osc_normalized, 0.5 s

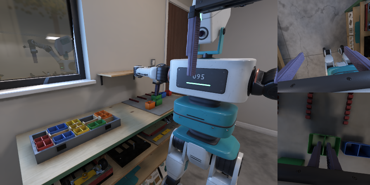R -336 -582 73, 0 -14 -99, -100 0 0, 17. L 414 150 413, 0 0 -100, 0 -100 0, 128. Base. Camera 710 204 443, -68 -68 -26, -71 71 -2

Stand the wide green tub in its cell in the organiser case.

[-0.003, -0.014, -0.107, 0.000, 0.000, 0.000, 1.00, 0.000, 0.000, 0.000, 0.000, 0.000, 0.000, -1.00, 0.000, 0.000, 0.000]
